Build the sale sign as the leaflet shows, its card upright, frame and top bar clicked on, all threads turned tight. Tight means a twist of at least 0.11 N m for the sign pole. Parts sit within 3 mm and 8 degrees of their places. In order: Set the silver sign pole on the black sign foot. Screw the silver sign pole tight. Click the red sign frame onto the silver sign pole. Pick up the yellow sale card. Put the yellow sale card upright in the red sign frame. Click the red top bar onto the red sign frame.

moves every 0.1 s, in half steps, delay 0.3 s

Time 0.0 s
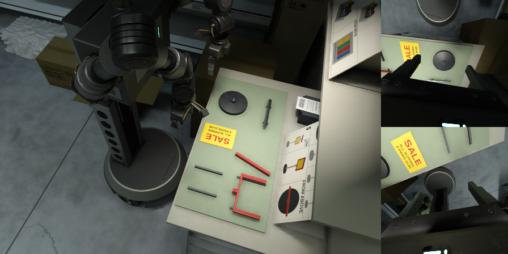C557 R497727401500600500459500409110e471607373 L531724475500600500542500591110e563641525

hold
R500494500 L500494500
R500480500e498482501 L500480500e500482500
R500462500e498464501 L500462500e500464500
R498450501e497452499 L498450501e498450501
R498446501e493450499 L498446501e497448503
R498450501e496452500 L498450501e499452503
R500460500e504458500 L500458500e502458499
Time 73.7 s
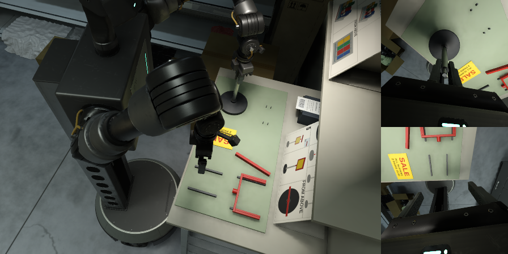C557 R514712361500600500489500401110e497592326 L558741469500600499528499404017e536647520

L500500500500580500500
L500500500500604500500
L500500500500608500500
L500500500500610500500e500486494
L500500500500608500500
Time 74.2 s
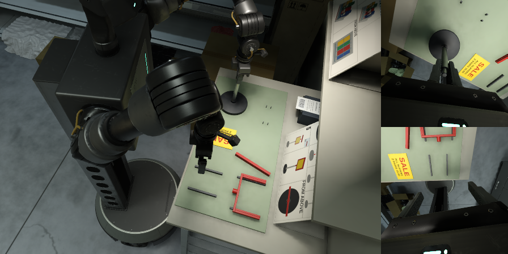C557 R514712361500600500489500401110e497592326 L558741469500600499492499400017e536647520

L500500500500610500500
L500500500500610500500
L500500500500610500500e500486494
L500500500500608500500
L500500500500608500500
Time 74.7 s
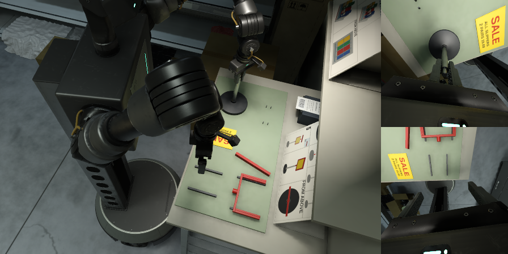C557 R514712361500600500489500401110e497592326 L558741469500600500415500448017e536645519

L500500500500610500500
L500500500500610500500e499488498
L500500500500488500500
hold
hold
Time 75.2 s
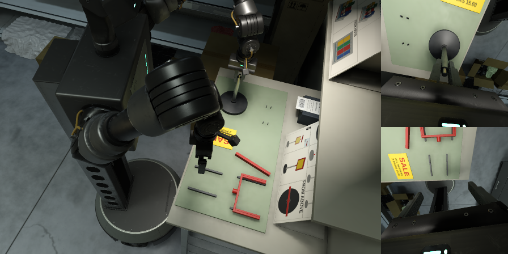C557 R514712361500600500489500401110e497592326 L558741469500600500407500538017e536642518

hold
hold
L500500500500524500500
L500500500500544500500
L500500500500538500500
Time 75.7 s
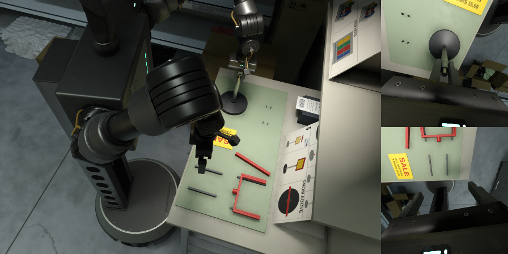C557 R514712361500600500489500401110e497592326 L558741469500600500403500524017e536642518

L500500500500518500500
hold
hold
hold
hold
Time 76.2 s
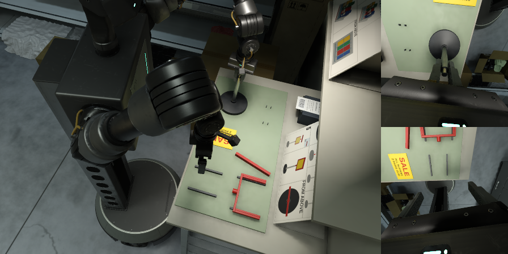C557 R514712361500600500489500401110e497592326 L558741469500600500410500544017e536642518

hold
L500502500
hold
hold
L500502500500516500500
L500502500500528500500
L500502500500524500500
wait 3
L500502500500504500510
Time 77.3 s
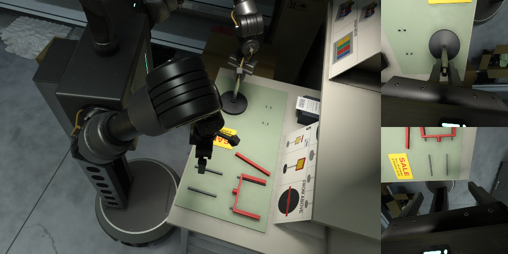C557 R513712361500600500489500401110e497592326 L558741469500600500416500554017e536642518

L500502500500504500509
hold
hold
L500482500500496500504
L500452500498490501500e486464502
L500426496498482501500e479450506
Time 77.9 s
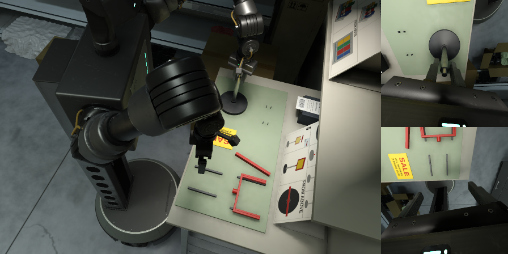C557 R514712361500600500489500401110e497592326 L558742469500600500417500556026e536642518

L498414490496474502500e477450503
L497432471497462503500
L496472448495448504500
L496510422494434507500
L498530404494424507500
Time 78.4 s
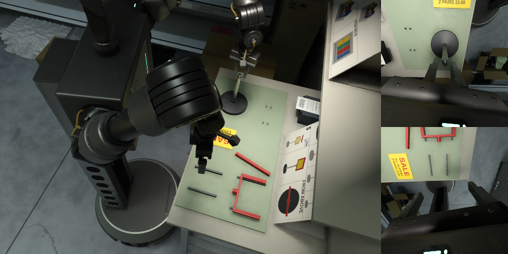C557 R514712361500600500489500401110e497592326 L558729468500600499411500546030e533634519

L497534396495420509500
L494534395493416509500
L492532395493416509500e533536433
L493534397494416511500e530536430
L495534396494418513500
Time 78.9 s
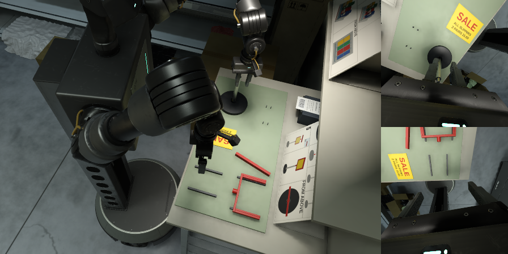C557 R514712361500600500489500401110e497592326 L557730449497600493400496491030e540637507

L496534394494416513500
L496534394495418515500
L495534396496418517500
L492534395497418519500
L493532397497418519500
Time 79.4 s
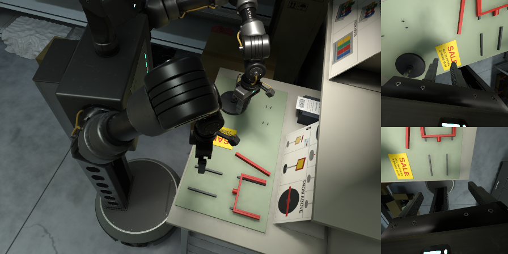C557 R514712361500600500489500401110e496592326 L556738423494599485432485429030e547647489

L495532396497418519500
L495534396497418520500
L494534395498420522500
L494534395499418524500
L494532395499420524500
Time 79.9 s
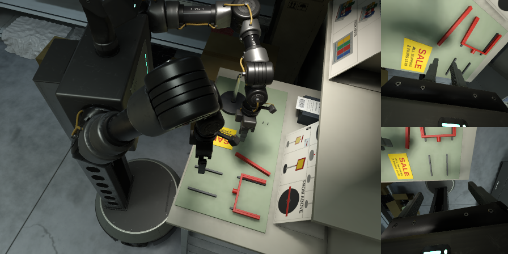C557 R514712361500600500489500401110e496592326 L555746397492597478497477403030e550661470

L495534396500420526500
L495542409500422526500
L495556429500424526500e473558440
L497566456499434524500
L500566478499448520500
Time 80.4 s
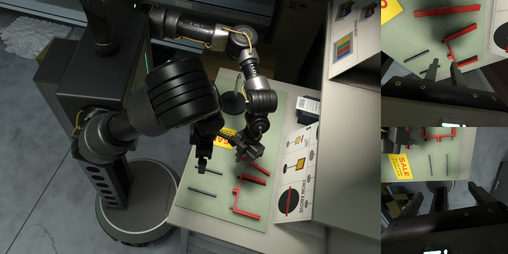C557 R514712361500600500489500401110e496592326 L553755371489595471564484425030e547675449

L501550497499466513500
L500524500500484506500
hold
hold
hold
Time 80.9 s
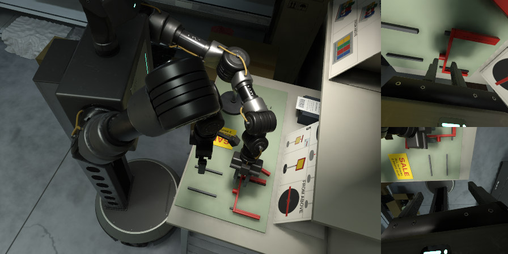C557 R514712361500600500489500401110e497592326 L552769360487593465594500466030e541689440

L505516502499498498490
L510532503499496498500
L510544503
L506542500
L500536500
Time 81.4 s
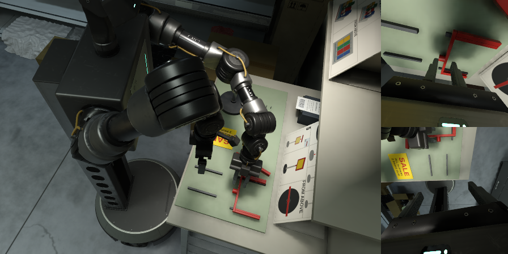C557 R513712361500600500489500401110e497592326 L553771360488593465595500469030e541690440

L500524500
L500510500
hold
hold
L500500500500500500480
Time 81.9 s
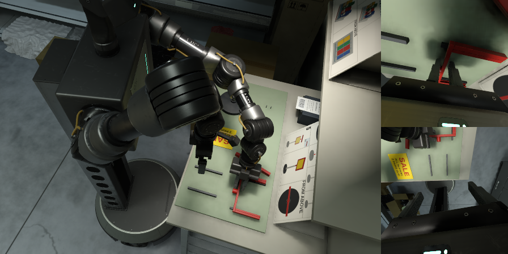C557 R514712361500600500489500401110e497592326 L554780360489593464595500470020e538695438

hold
hold
hold
hold
hold
